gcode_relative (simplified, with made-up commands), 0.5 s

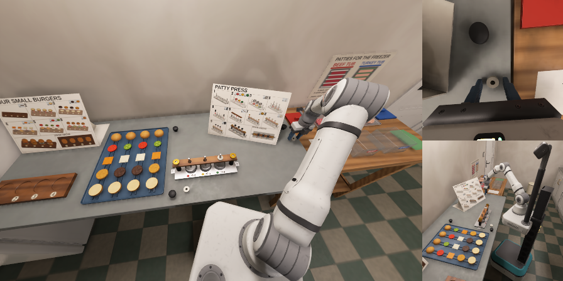R 654 -182 24, 1 0 -100, 38 -93 0, 46. Base. Head 15 52. Camera -3 169 684, 60 16 -78, 25 -97 0

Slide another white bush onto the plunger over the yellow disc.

G91 G1 X0.6 Y-0.1 Z-0.6 A0.0 B0.0 C0.0 S16.5
